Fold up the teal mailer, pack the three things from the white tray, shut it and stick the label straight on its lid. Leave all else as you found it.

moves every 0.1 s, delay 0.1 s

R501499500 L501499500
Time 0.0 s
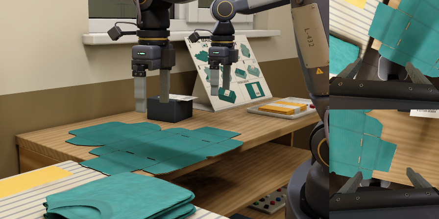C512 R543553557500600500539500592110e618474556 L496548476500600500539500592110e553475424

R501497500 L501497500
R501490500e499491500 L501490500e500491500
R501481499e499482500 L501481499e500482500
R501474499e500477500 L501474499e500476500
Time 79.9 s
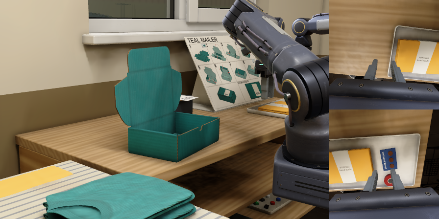C512 R632567657500600500566500575032e690499605 L590567610500600500566500575032e554502540

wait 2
R500498498 L500498498
R500497497
hold
L500499498
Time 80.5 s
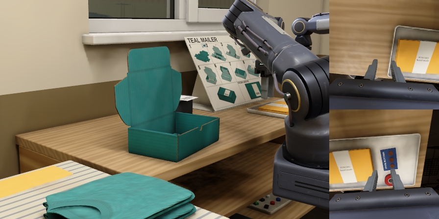C512 R631566657500600500566500575032e689499605 L590566610500600500566500575032e554502540

hold
hold
R499516499500499500500 L502516499
R498531499 L503532500500499500500
R498534497500499500500e502519509 L503535501
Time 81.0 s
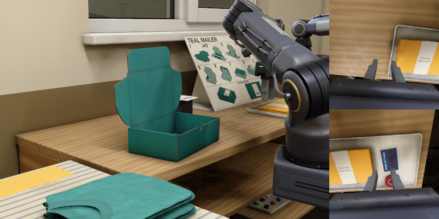C512 R631571657500600500566500575032e689499605 L590571609500600500566500575032e554502540

R497524496 L503524501
R496512494 L504513502
R495503492 L505504504
R496499493 L505500505
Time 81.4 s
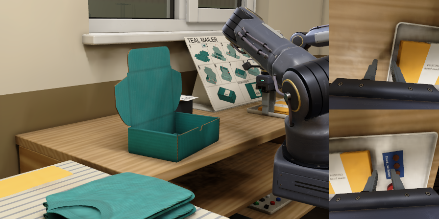C512 R630579655500600500565500576032e690505608 L592580611500600499565500576032e555507542

R497498495 L504498504
R497492496 L503492502
R497483496 L503483501
R497467496e499487494 L503466501e503489497
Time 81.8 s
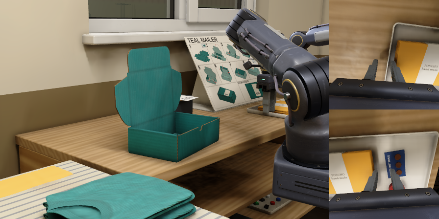C512 R629578655501600501565499576030e690503607 L592578612499600499565502576031e557508543

R497457495e498484493 L503456501e505486496
R497467496 L503466501e505489497
Le504496499
R498497496
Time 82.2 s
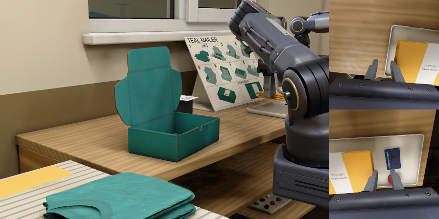C512 R629565654501600501565499576030e689497605 L592566612499600499565502576031e558503542

hold
hold
R481488478499498501500 L489487482502499499500
R464478461499497501500 L474477463502498499500
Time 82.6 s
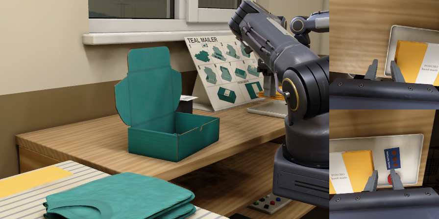C512 R629565654501600501566499576030e689497604 L592566612499600499565502576031e559503542

R452477449499497501500e483482500 L461475451502497499500e448469459
R450484447499497501500e480488505 L460484450501497499500e451476457
R450491448498497501500e477491509 L460490451501497499500e455480454
R450493448498497501500e472490511 L461492450501497499500e460481451
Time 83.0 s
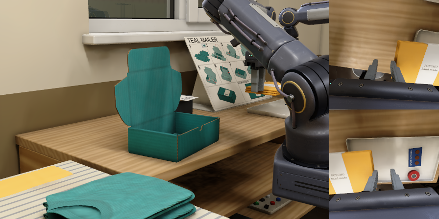C512 R611558636501600502563498578030e683490604 L576558592499600499562501578031e540492527

R450495447499497502500e468492512 L460494449
R451496447499496502500e464494513 L461496450501498499500
R451498446e459497515 L461497449501497499500
R452498446498497501500e454499516 L461497449501497499500
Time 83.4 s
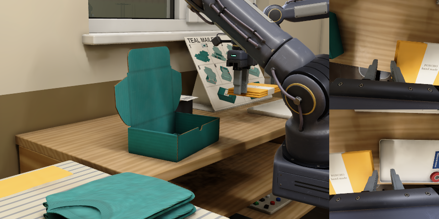C512 R591556617501600502559498581030e670486608 L558557571499600499559501581031e525484506

R451498445498497501500e448501515 L460498448501497499500
R452499445498497501500e444503513 L460499449501498499500
R452500444499497502500e440505510 L460499448501498499500
R452500445499497502500e437507505 L462499448501498499500
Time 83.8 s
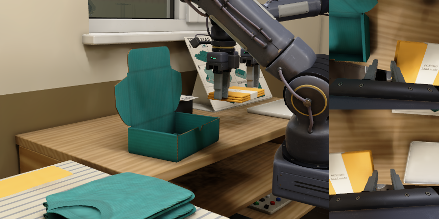C512 R572557596501600501557498582030e650486614 L540557550499600499556501583031e518479481

R454500445498497501500e436508500 L463500449501498499500
R454501444498497501500e434509494 L462501449501498500500
R455501444e435509488 L461502449
R455502443e435509481 L460502449
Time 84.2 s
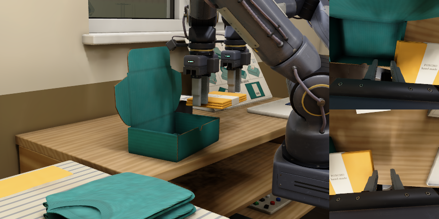C512 R554557576501600501554498584030e624488614 L524558528499600499553501584031e521475457

R456502442e438510476 L460502449
R457503443e441511471 L461503450
R456504445e444513466 L460505451
R458505448e450513464 L462505455
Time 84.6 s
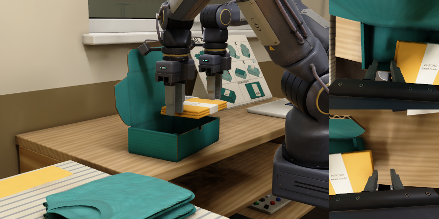C512 R536559555501600501554498584030e598492605 L506559507499600500553501585031e530472440

R472504465e468509475 L476503472
R489501485e488504491 L493500492
L502498502500500500500
hold
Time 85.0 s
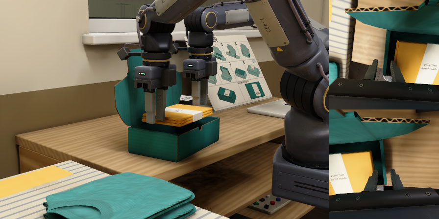C512 R527561544501600501554498584030e585495595 L497561497499600500553501585031e533472434

hold
R495505498 L499506505
R492513500 L496514507
R492523501 L496524508
